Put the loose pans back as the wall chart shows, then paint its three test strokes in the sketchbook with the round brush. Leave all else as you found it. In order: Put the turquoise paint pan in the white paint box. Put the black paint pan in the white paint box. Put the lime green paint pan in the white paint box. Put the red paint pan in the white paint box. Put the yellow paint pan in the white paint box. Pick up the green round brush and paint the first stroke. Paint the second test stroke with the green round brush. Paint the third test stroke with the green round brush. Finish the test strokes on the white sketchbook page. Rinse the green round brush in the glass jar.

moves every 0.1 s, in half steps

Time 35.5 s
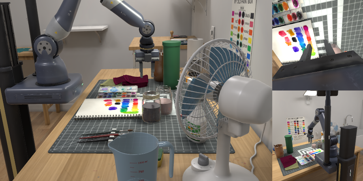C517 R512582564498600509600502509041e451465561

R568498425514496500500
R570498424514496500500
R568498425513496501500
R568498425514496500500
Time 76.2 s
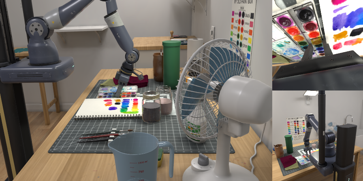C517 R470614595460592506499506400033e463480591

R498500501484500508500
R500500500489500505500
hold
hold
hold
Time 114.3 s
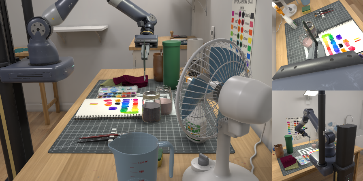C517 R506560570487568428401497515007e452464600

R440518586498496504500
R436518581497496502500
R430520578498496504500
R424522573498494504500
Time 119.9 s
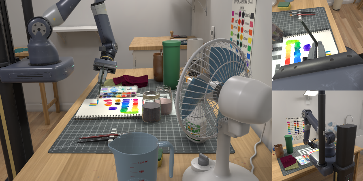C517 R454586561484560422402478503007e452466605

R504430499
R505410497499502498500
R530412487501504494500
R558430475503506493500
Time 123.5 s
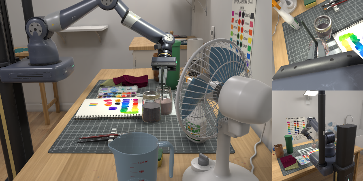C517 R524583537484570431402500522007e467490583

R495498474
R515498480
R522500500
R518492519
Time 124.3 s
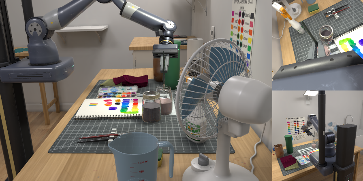C517 R527566535485571431402500522007e464482582

R481414486502504496500
R476438482507508493500
R467472476513514484500
R459498472517520479500
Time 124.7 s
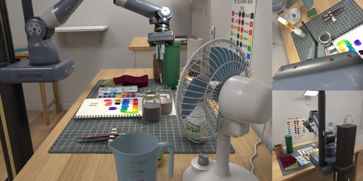C517 R521556531486576437405507530007e456470579

R456510470518522476500
R458512470518520476500
R458510470519520475500
R457510471520520477500
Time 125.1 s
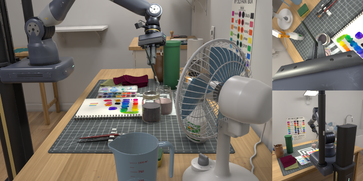C517 R512558525492586450413519546007e449461573

R458510470519520478500
R458510470518522476500
R458508470518522476500
R458508470519520475500
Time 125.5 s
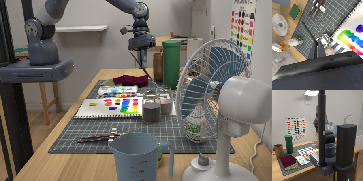C517 R504560519500592461424525560007e440455566

R460508469519520475500
R460508469518520476500
R457508469519520478500
R453508466519520478500
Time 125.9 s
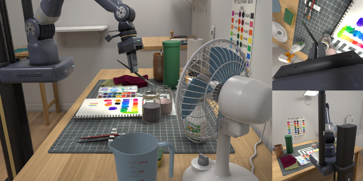C517 R495563513512596474440528575007e432451560

R450508461519520475500
R449510460519520475500
R448510458518520476500
R448510458518522476500
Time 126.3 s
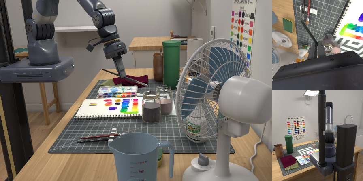C517 R483565503529595485460526588007e423448553

R448510458518522476500
R450512461518520476500
R454518464518520476500
R459524465518520476500
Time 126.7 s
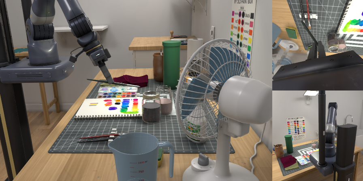C517 R472569495544590492479519596007e416449544

R466532470518520476500
R468542473519520478500
R472564476515516480500
R476584478512514482500
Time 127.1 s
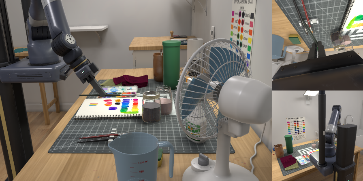C517 R466578489555583496493510599007e413457532

R486598486512514485500
R494600494510512486500
R499602498508510487500
R500594500507510488500
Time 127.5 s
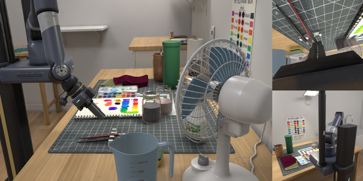C517 R464603487564576497503502600007e415475517

R500560500
R499520503501502497500
hold
hold
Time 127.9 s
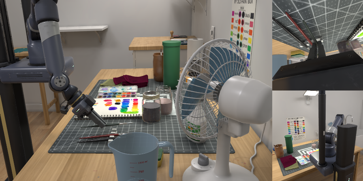C517 R464608488566575496505501600007e416483513

R500496500
hold
R500500500
R500512500
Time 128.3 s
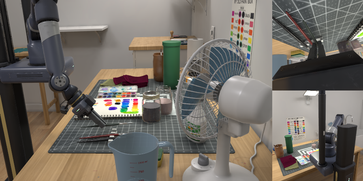C517 R464608487566575496505501600007e415483513

R500524500
R500528500
R500526500
R500518500
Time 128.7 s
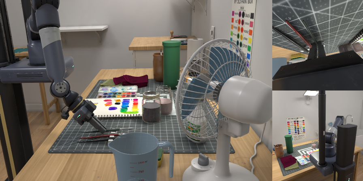C517 R464614487566575496505500600007e416488511

R498512501500500500511
hold
hold
hold
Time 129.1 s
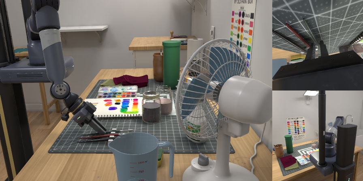C517 R464615487566575496505500600018e417489511

hold
hold
hold
R501500502
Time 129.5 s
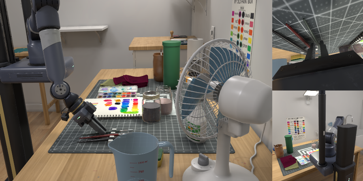C517 R464615487566575496505500600018e417489511

R501500504
hold
hold
hold
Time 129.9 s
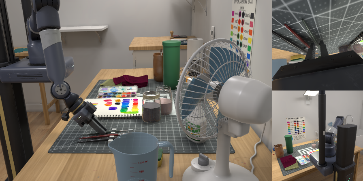C517 R464615488566575496505500600018e417489511

R498472501
R497442502500500500540
R482426502500500500540
R468420502500500500540
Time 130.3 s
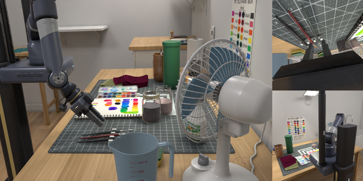C517 R462603488566575496505500600033e414480514

R456416503
R455424504
R471454503
R489482502
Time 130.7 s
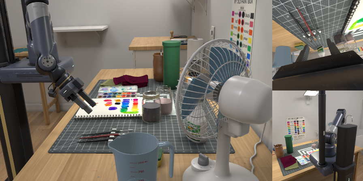C517 R454590488566575496505501600059e406467519

hold
hold
hold
hold
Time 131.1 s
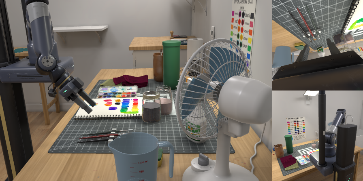C517 R455590488566575496505500600059e406467519

hold
hold
hold
hold
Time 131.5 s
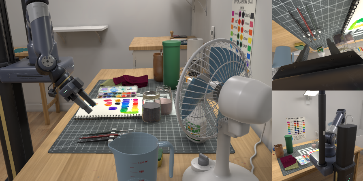C517 R455590488566575496505500600059e406467519

hold
hold
hold
hold
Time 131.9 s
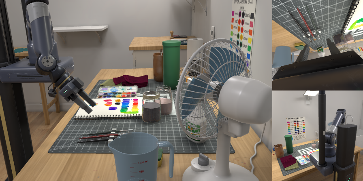C517 R455590488566575496505500600059e406467519

hold
hold
hold
hold
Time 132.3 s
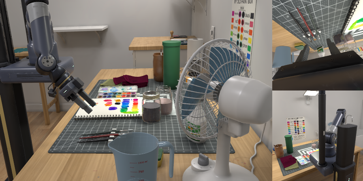C517 R455590488566575496505500600059e406467519

done
